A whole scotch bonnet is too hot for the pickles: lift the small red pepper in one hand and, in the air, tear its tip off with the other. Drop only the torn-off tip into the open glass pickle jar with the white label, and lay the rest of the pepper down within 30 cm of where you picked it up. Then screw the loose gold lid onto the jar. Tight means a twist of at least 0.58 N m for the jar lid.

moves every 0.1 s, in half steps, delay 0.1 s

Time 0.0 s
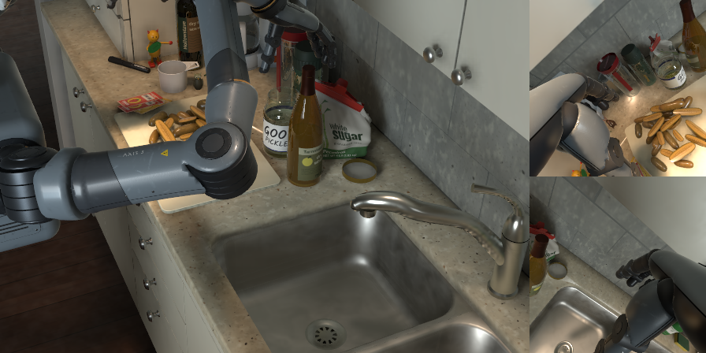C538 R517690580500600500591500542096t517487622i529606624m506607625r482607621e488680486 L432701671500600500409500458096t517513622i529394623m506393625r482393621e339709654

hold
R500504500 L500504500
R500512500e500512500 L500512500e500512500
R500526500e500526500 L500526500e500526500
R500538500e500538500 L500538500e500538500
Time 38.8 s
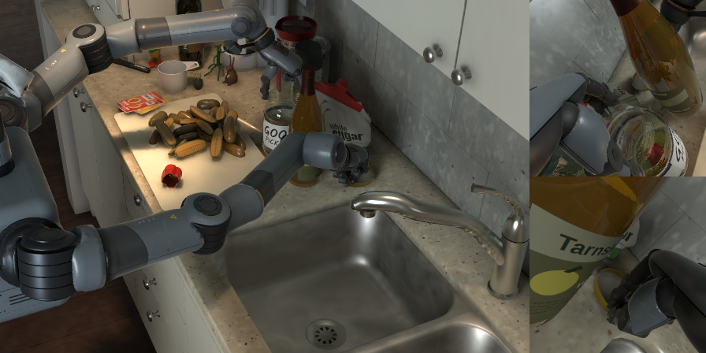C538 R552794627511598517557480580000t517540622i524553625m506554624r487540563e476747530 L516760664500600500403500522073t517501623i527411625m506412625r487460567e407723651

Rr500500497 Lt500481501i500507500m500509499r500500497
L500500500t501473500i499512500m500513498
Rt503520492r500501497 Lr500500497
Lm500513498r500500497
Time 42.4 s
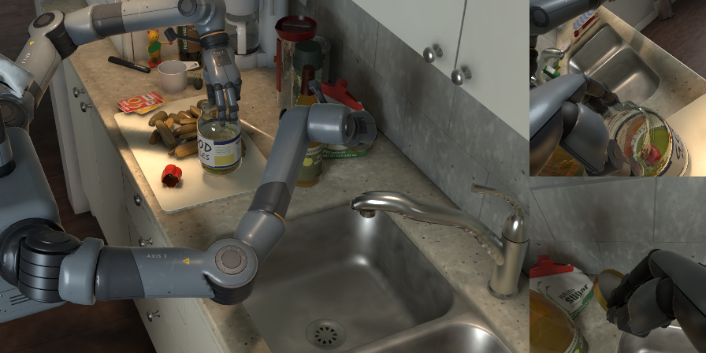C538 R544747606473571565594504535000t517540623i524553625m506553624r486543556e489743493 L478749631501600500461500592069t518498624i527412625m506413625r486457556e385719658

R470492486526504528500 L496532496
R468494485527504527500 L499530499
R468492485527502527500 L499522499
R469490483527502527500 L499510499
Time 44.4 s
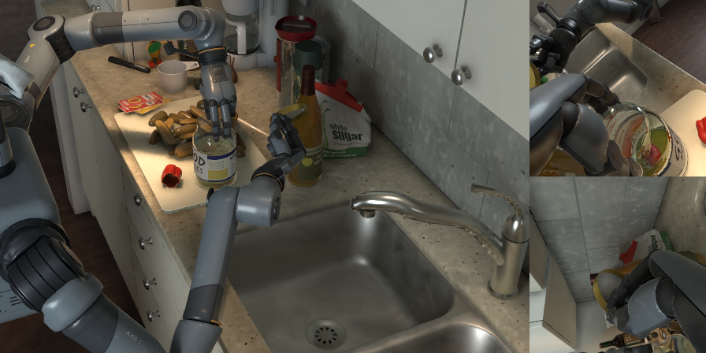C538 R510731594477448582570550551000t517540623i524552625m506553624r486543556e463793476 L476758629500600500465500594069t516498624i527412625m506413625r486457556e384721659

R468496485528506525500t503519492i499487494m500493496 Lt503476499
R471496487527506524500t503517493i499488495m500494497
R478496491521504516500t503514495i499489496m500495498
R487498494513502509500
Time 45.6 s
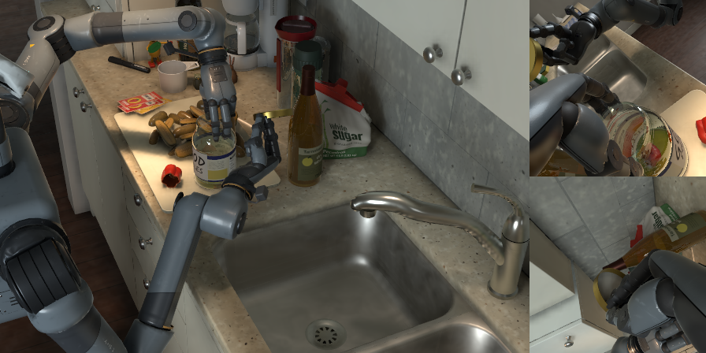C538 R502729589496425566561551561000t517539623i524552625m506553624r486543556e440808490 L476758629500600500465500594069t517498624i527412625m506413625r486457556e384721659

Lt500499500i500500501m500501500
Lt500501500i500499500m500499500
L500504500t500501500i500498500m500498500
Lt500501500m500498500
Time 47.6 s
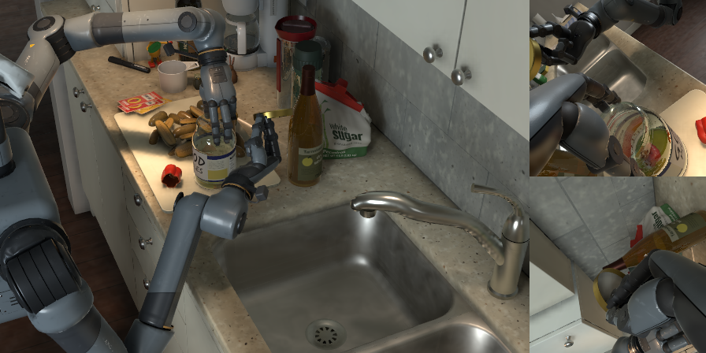C538 R502729589496425566561551561000t517539623i524552625m506553624r486543556e440808490 L476758629500600500465500594091t517507624i528400625m506399624r487460567e384722659

L501488499t500506498i501494498m500494500
L501474499497500500500
Rt502515494i499490496m500496498 L507454495492494500500m500495500
L515438492486486501500e510484495
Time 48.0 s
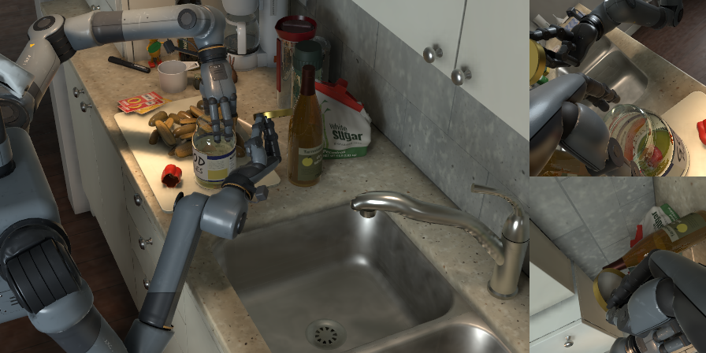C538 R502729589496425566561551561000t517539623i524552625m506553624r486543556e440808490 L476756629500600499465501594096t517511622i529395624m506395625r487460567e385721659

L528432487479478503500e514484494
L533436484470472503500e515490495
L537438485468468503500e510492495
L539436487468468503500
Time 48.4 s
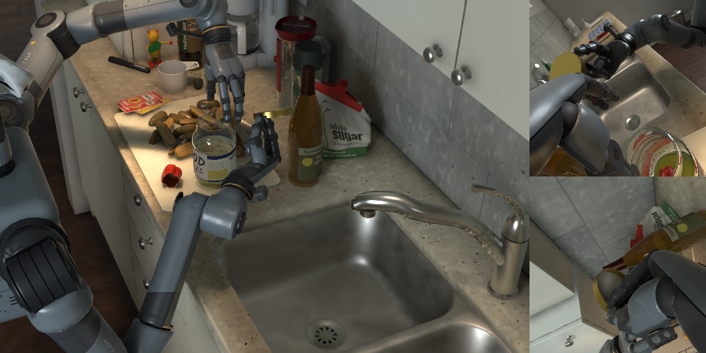C538 R502729589496425566561551561000t517540623i524552625m506554624r486543556e440808490 L481742626499599484452514586096t517513622i529394623m506393625r487460567e387718658

L544436481468468503500
L547436472468466503500
L552438460472466504500
L553442453473468506500
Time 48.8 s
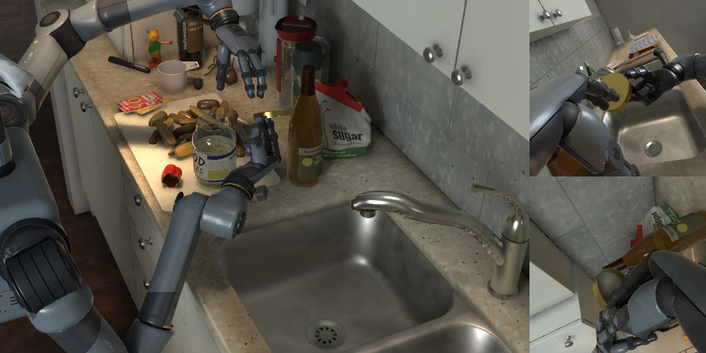C538 R502729589496425566561551561000t517540623i524552625m506554624r486543556e440808490 L491728621504592461432531567096t517513622i529394623m506393625r487460567e390717656

L551450449475470504500
L547462451479474503500e514484491
L536486457485482502500
L522508463492488500500
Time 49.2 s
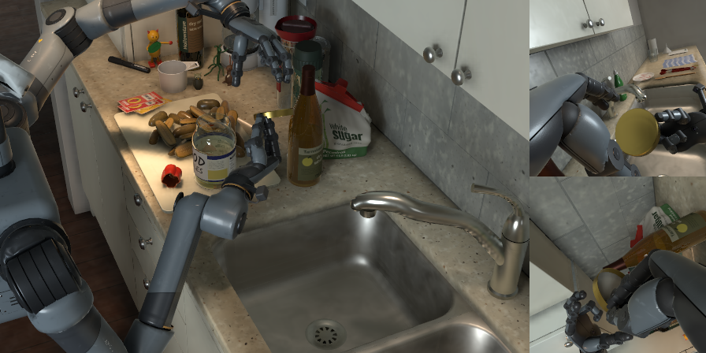C538 R502729589496425566561551561000t517540623i524552625m506554624r486543556e440808490 L502717611510584447419538544096t517513622i529394623m506393625r487460567e395714654

L511518475
L504516487
L500510494
hold
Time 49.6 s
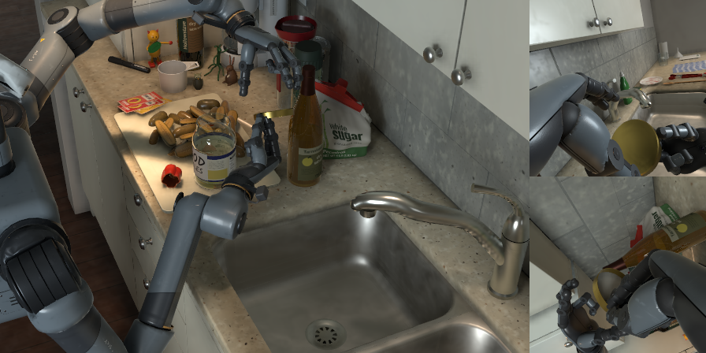C538 R502729589496425566561551561000t517540623i524552625m506554624r486543556e440808490 L506719605513582444416539538096t517513622i529394623m506393625r487460567e396714654

hold
hold
hold
hold
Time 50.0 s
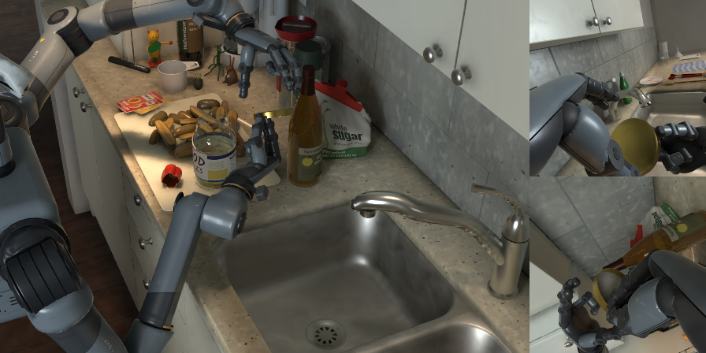C538 R502729589496425566561551561000t517540623i524552625m506554624r486543556e440808490 L506719605513582444416539538096t517513622i529394623m506393625r487460567e395714654

L500500500499500501500
hold
hold
hold
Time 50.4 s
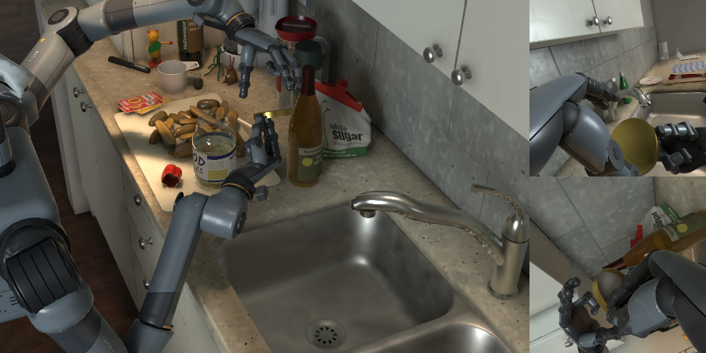C538 R502729589496425566561551561000t517540623i524552625m506554624r486543556e440808490 L506720605513582444416539538096t517513622i529394623m506393625r487460567e396714654

hold
hold
hold
hold
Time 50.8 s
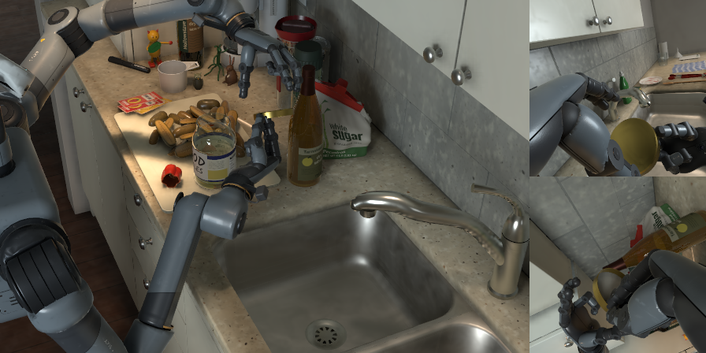C538 R502729589496425566561551561000t517540623i524552625m506554624r486543556e440808490 L506720605513582444416539538096t517513622i529394623m506393625r487460567e396714654

hold
hold
hold
hold
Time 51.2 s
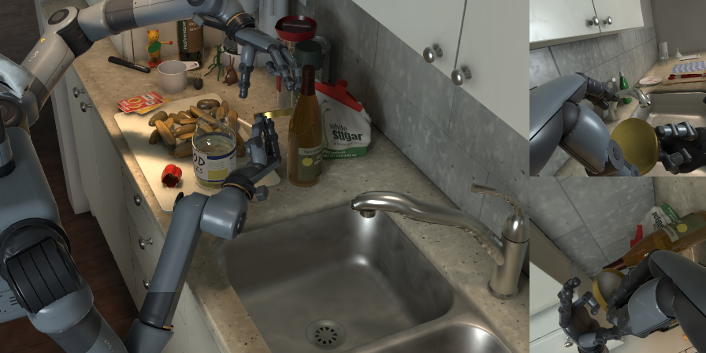C538 R502729589496425566561551561000t517540623i524552625m506554624r486543556e440808490 L506720605512582444416539538096t517513622i529394623m506393625r487460567e396714654

hold
hold
hold
hold
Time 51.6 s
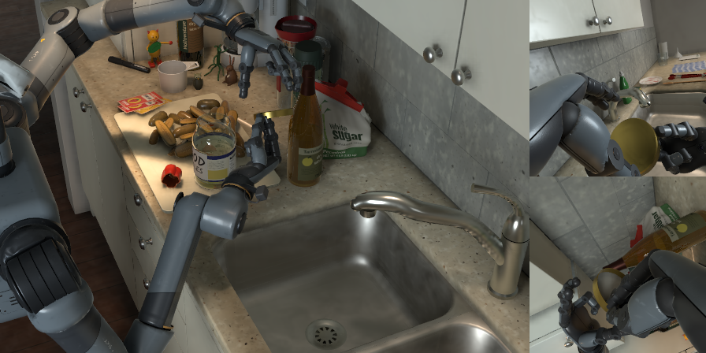C538 R502729589496425566561551561000t517540623i524552625m506554624r486543556e440808490 L506720605512582444416539538096t517513622i529394623m506393625r487460567e396714654

hold
hold
hold
hold
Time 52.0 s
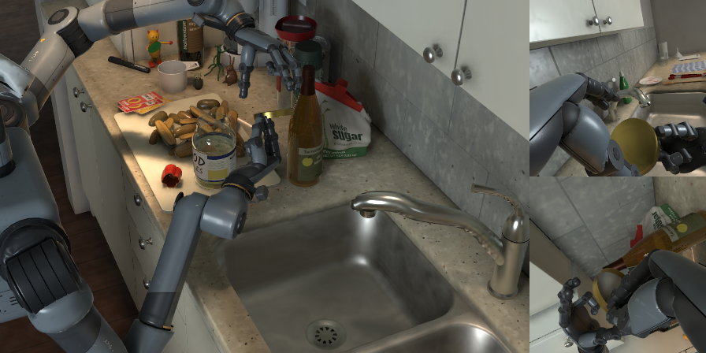C538 R502729589496425566561551561000t517540623i524552625m506554624r486543556e440808490 L506720605513582444416539538096t517513622i529394623m506393625r487460567e396714654

hold
hold
hold
hold
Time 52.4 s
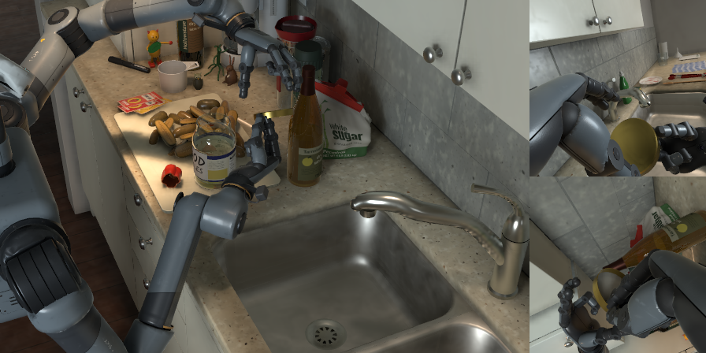C538 R502729589496425566561551561000t517540623i524552625m506554624r486543556e440808490 L506720605513582444416539538096t517513622i529394623m506393625r487460567e396714654

hold
hold
L503506497501500499500
L505514494503498497500
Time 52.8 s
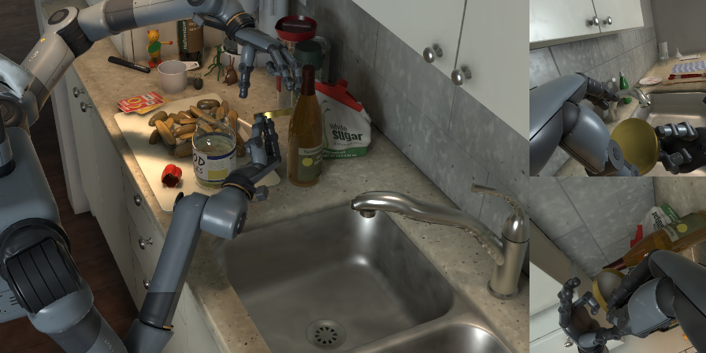C538 R502729589496425566561551561000t517540623i524552625m506554624r486543556e440808490 L506720605513582444416539538096t517513622i529394623m506393625r487460567e396714654

L508526488504496496500
L511534485504496496500
L510536482503498497500
L508532483
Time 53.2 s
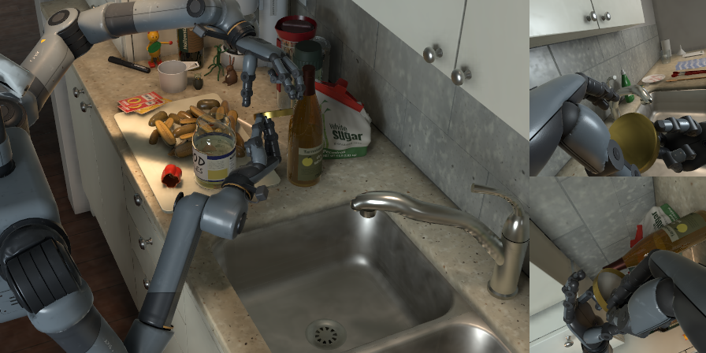C538 R502729589496425566561551561000t517540623i524552625m506554624r486543556e440808490 L507724603516583446416540537096t517513622i529394623m506393625r487460567e395716654

L504522487
L501512493e499494499
L500504497e499494499
hold
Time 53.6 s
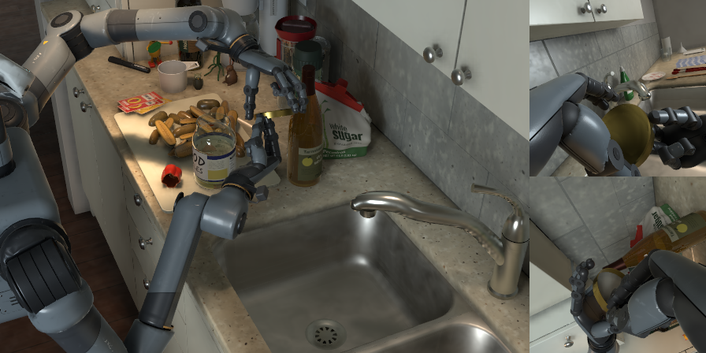C538 R502729589496425566561551561000t517540623i524552625m506554624r486543556e440808490 L509730600516583446417541537096t517513622i529394623m506393625r487460567e396716655

hold
hold
hold
Lt500488502i499509501m500505500
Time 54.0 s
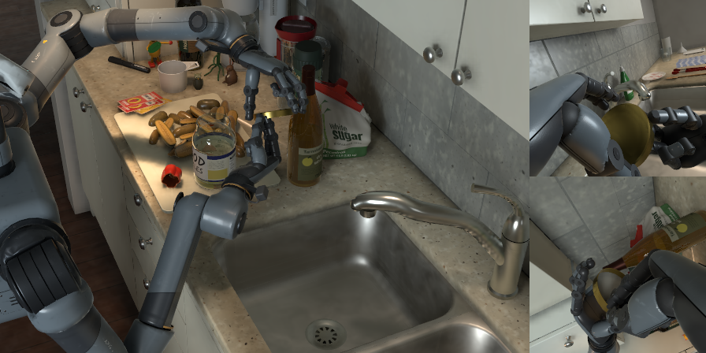C538 R502729589496425566561551561000t517540623i524552625m506554624r486543556e440808490 L509730600516583447417541537096t517513622i529394623m506393625r487460567e396716654

hold
Li499507501m500505500
Lt500495500i499506500m500505500
Lt500501500i499506500m500505500
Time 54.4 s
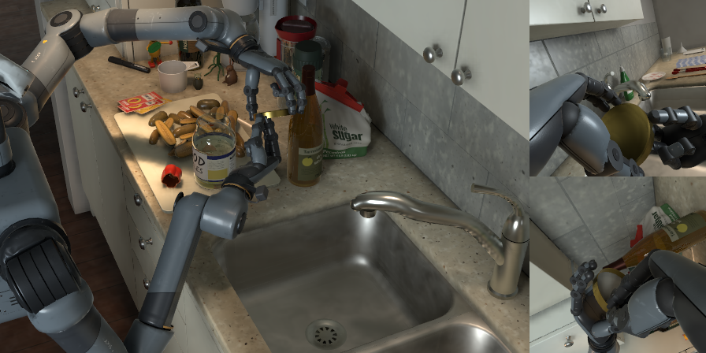C538 R502729589496425566561551561000t517540623i524552625m506554624r486543556e440808490 L509730600516583447417541537085t517502624i528403625m506398625r487460567e396716654

Lt500501500i500501500m500505500
Li500499500m500505500
Rt503515494 Lm500505500
Lm500505500
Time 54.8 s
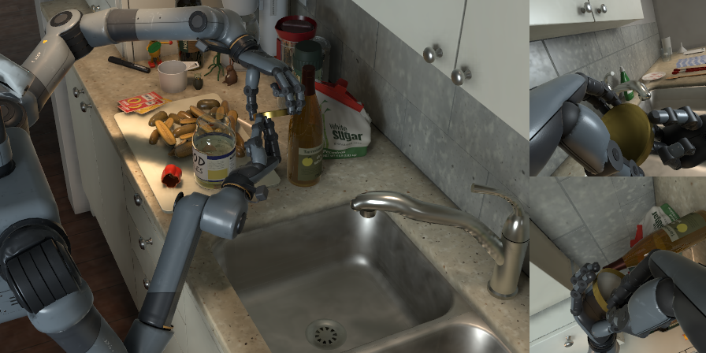C538 R502729589496425566561551561000t517540623i524552625m506554624r486543556e440808490 L509730600516583447417541537082t517503623i528405625m506404625r487460567e396716654

Lm500501500
Lt500492501i500505501m500503500r500500499
Lt500483501i499509501m500507500r500500497
Lt501477501i499512501m500511500
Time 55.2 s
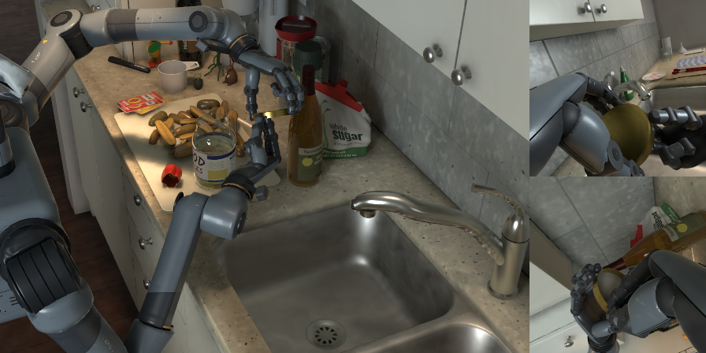C538 R502729589496425566561551561000t517540623i524552625m506554624r486543556e440808490 L509730600517583447417541537079t517502624i528406625m506407625r487460566e396716654

Lm500511499r500500497
Lt501478500m500512499r500500497
Lr500500497
Lr500500497
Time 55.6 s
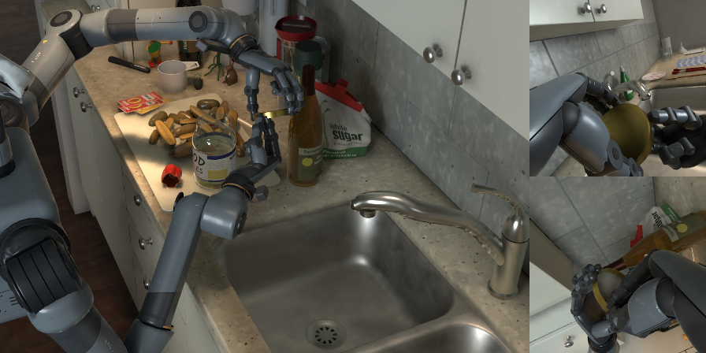C538 R502729589496425566561551561000t517540623i524553625m506554624r486543556e440808490 L509730600516583447417541537076t517500624i528407625m506407625r487460562e396716654

hold
Li499511500r500499497
Rt502508497i500494498m500497499
Rt500501500i500499500m500499500
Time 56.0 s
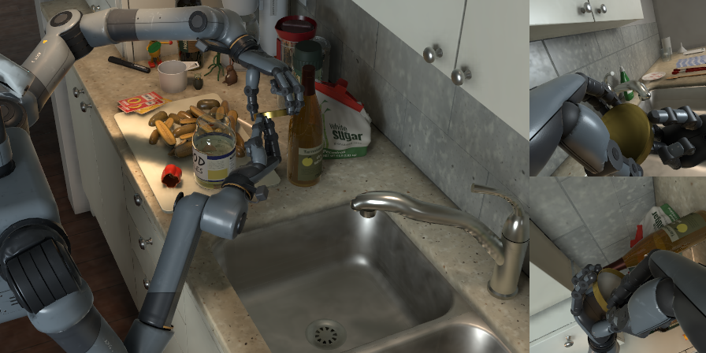C538 R502729589496425566561551561000t517540623i524553625m506554624r486543556e440808490 L509730600517583447417541537076t517499624i528407625m506407625r487459559e396716654

Rt500499500i500501500m500501500 Lr500499499
Rt500499500i500501500m500502500
Rt500498499i500504500m500502499
Rt500498500i500501499m500503500
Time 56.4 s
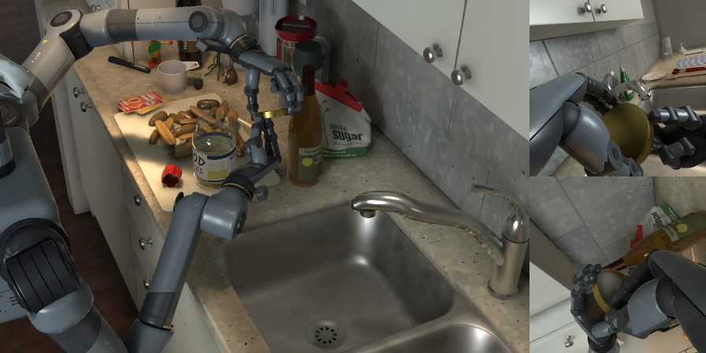C538 R502729589496425566561551561000t517537623i524553626m506555625r486543556e440808490 L509730600516583446417541537076t517499624i528408625m506408625r487458557e396716654

Rt500492500i501513499m500508500r500499503
Rt500489500i502519497m500510500r500498506
Rt500492500i502516497r500498508
Ri501506499
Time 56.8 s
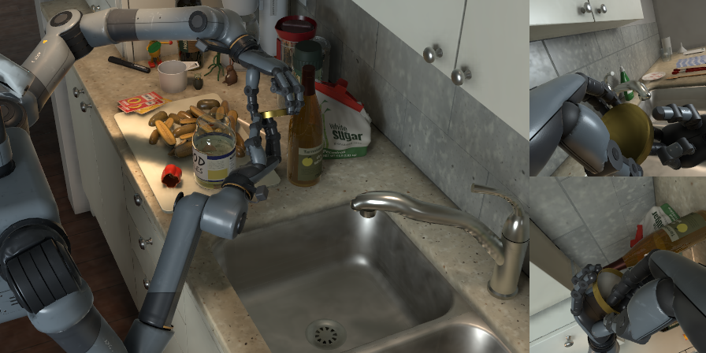C538 R502729589496425566561550561016t517530623i525562625m506563624r487541559e440808490 L509730600517583447417541537076t517499624i528408625m506408625r487458557e396716654

Ri500499501r500500504
hold
Rt500500501i500498501
Rr500500501
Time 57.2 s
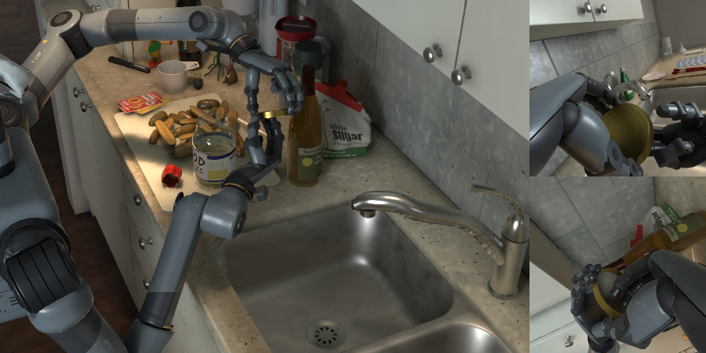C538 R502729589496425566561551561025t517526623i525568624m506567624r487540566e440808490 L509730600516583447417541537076t516500624i528408625m506407625r487458557e396716654

hold
hold
hold
R497508497499502499500t500496500i500505500m500505500 L497490506
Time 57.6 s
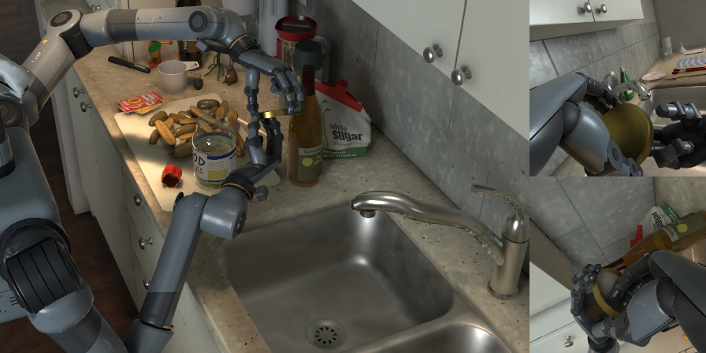C538 R502729589496425566561551561024t517526624i525567625m506567624r487540567e440808490 L509730600516583447417541537076t516500624i528408625m506407625r487458557e396716654

R494516495496502496500t500490500i501510500m500510500 L495482514500496500500
R483528498487506491500t500485500i501515500m500515500 L490478523503488503500
R472536507477510484500t500483500i502516500m500517500 L487484529506480508500
R463540518471514479500t500482500i502517500m500517500 L483498531509470514500
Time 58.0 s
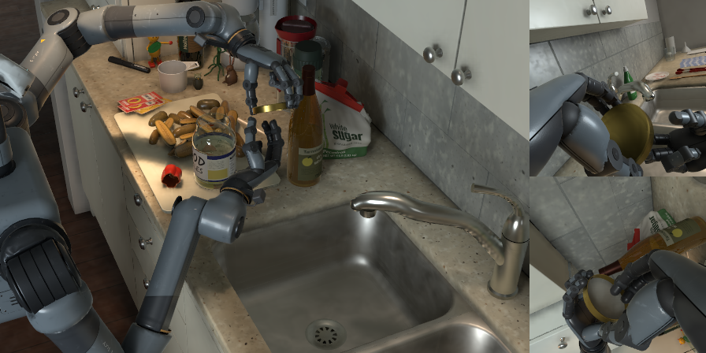C538 R501733588496428569564551557043t517517624i526577625m506577625r487540567e438808488 L508727603518583448415540534076t516500624i528408625m506407625r487458557e394715655

R459540528466516475500t500482500i502516500m500517500 L482516529512462516500
R458542529465518474500t500484499i501513500m500517500e475506507 L480524528512458516500
R460540526465518474500t500487498i501509499m500513500e490502493 L477526528511456518500t502479500r500499499
R462540525465516474500i501507498e490502496 L475526528512456519500
